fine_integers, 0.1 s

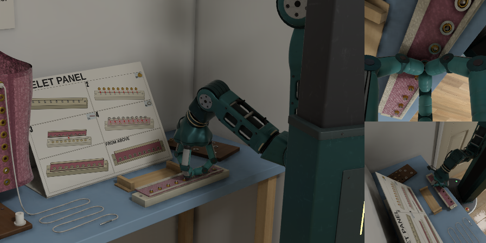R 318 149 780, 0 0 -100, -95 -30 0, 4, tips 0 -11 135, 8 5 135, -9 5 134. Base. Camera -1028 729 1391, 88 -36 -30, -37 -93 3
31810,14873,77955,-25355,18541,-39,400,0,-1119,13475,825,476,13469,-882,509,13448,0,0,0

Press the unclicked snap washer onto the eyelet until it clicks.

31892,14819,77549,-25356,18542,-38,0,0,-1219,13675,1025,576,13669,-982,609,13648,-15,-5,3
